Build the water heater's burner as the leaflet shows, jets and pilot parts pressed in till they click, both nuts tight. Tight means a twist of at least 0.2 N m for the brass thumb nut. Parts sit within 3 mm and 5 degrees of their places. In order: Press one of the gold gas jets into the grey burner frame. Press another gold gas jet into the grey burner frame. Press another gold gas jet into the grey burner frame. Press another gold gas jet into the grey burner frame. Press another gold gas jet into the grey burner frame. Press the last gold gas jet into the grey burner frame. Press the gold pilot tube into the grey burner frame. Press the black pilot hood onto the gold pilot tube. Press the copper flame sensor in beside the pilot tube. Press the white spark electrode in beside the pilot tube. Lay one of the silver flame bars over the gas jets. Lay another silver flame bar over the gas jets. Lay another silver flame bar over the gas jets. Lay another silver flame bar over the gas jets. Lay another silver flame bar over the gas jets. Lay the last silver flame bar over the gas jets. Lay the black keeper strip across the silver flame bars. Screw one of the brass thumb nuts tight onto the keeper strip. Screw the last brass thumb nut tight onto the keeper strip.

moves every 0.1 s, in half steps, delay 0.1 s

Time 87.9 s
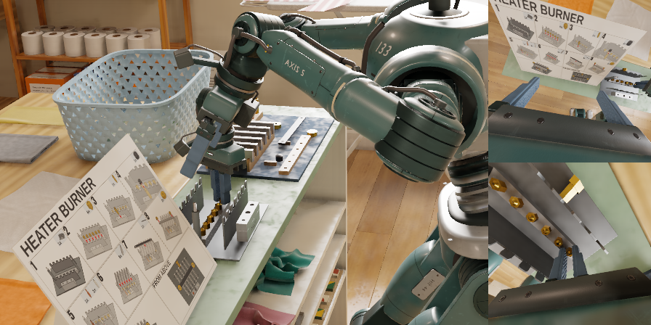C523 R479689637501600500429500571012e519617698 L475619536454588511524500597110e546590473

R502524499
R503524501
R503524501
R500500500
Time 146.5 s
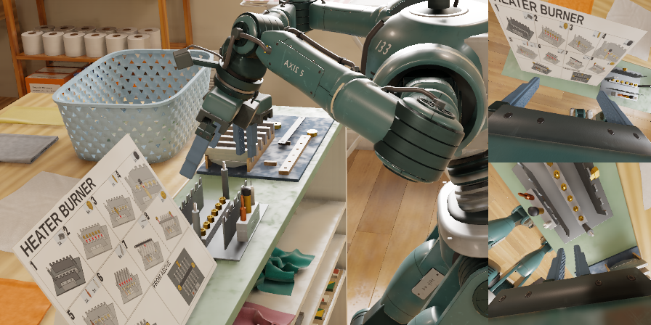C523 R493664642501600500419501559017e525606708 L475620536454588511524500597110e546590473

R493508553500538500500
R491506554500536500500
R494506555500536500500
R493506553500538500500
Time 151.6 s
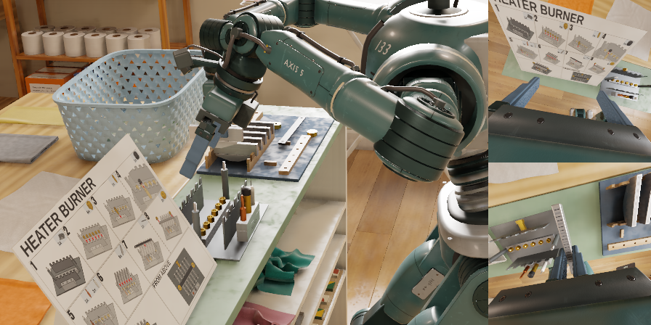C523 R482658656501600501528499596011e529603713 L475620536455588511524500597110e546590473

R487488384497498499500e440490415
R487490384e448488412
R487492384
R485500384501498502500
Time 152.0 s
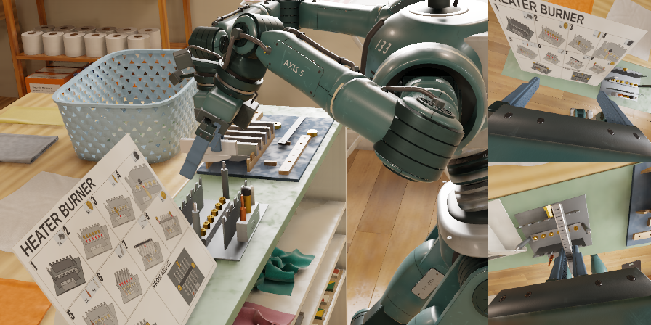C523 R479656629502600500527499596011e517602695 L475620536455588511524500597110e546590473

R485514386
R487542403
R489568426
R494578453498498501500
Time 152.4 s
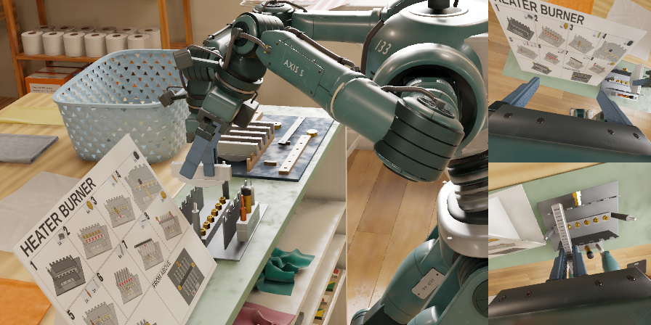C523 R476661607502600501526498596011e510603675 L475620535454588511524500597110e546590473

R496570478e496530476
R499546496e501520496
R498520501e500508500
R501504502500500500500
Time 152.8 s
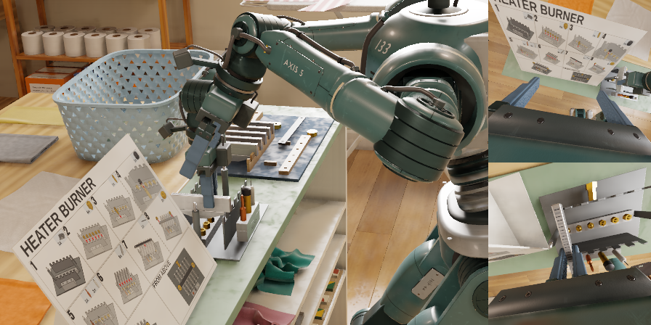C523 R475673602501600501526499597011e508610668 L475620536455588511524500597110e546590473

hold
hold
R500500500
hold
R498504501
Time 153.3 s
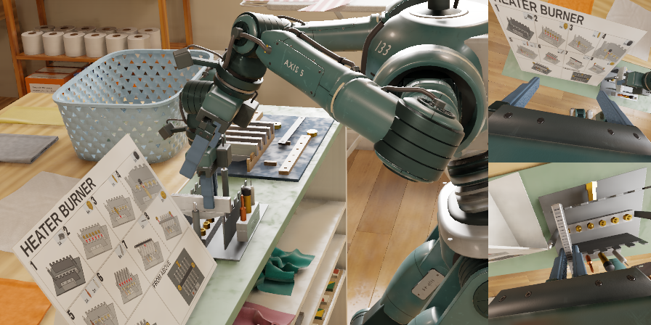C523 R475673603501600501526499597011e508610668 L475620536454588511524500597110e546590473

R498506501
R498512501
R498518501
R500518500501500502500
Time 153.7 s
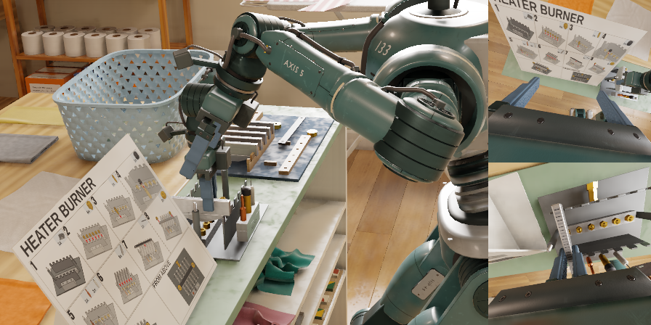C523 R475675603502600501526499597011e508611668 L475620536454588511524500597110e546590473

R500514500
R500508500
hold
hold
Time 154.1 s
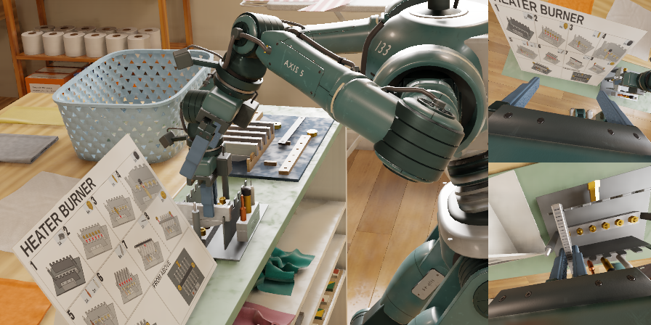C523 R475678603501600501525499597011e509613668 L475620536455588511524500597110e546590473

R500500500500500500510
R500500500500500500506
hold
hold
R500496500
